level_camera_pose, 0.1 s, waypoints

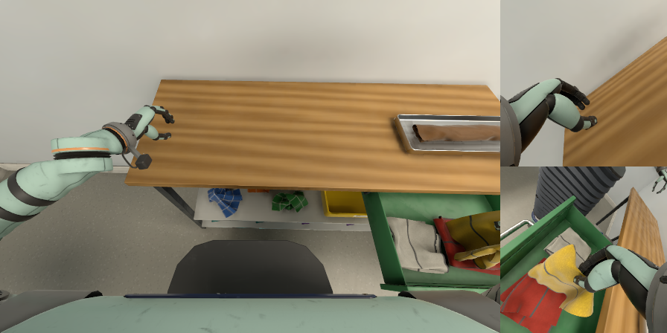R 614 478 78, 24 97 -4, -96 24 16, 1, tips 14 34 103, 18 48 105, 4 49 104. L -210 394 324, 30 87 39, -9 43 -90, 23, tips 13 -21 104, 18 -57 105, 4 -57 105. Base. Head 0 55. Camera 1354, 0 88 47, 100 0 0
R653619270524597496404524516001t500500500i500500500m500500500 L447599331530587539491543410023t500500500i500500500m500500500 B500500500 E500500

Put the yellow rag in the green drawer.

R651624270523597496404523516000t501511496i499491496m499497499 L447599331529587539489543410023 B500501500
